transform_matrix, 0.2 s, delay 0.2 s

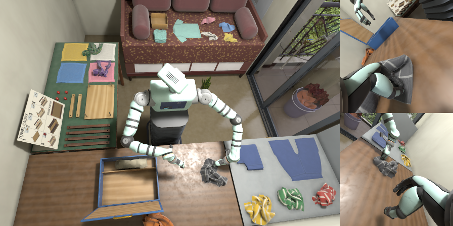R 488 15 172, 0 0 -100, 50 87 0, 41, tips 13 13 104, 18 66 105, 4 66 105. L 487 359 14, 0 -2 -100, -27 96 -2, 0, tips 13 -30 104, 18 -40 104, 4 -43 105. Base. Camera 760 -206 1580, -44 13 -89, 10 99 9
right matrix: -0.866 0.499 0.002 0.488 0.499 0.866 -0.003 0.015 -0.003 -0.001 -1.000 0.172; gripper: 0.041; thumb: 0.013 0.013 0.104; index: 0.018 0.066 0.105; middle: 0.004 0.066 0.105
left matrix: -0.963 -0.270 0.004 0.487 -0.270 0.963 -0.020 0.359 0.001 -0.021 -1.000 0.014; gripper: 0.000; thumb: 0.013 -0.030 0.104; index: 0.018 -0.040 0.104; middle: 0.004 -0.043 0.105
base: 0.000 0.000 0.000

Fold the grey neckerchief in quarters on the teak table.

right middle: 0.003 0.066 0.105
left matrix: -0.963 -0.270 0.004 0.487 -0.270 0.963 -0.020 0.355 0.001 -0.021 -1.000 0.011; thumb: 0.012 -0.037 0.105; index: 0.018 -0.038 0.104; middle: 0.004 -0.038 0.105
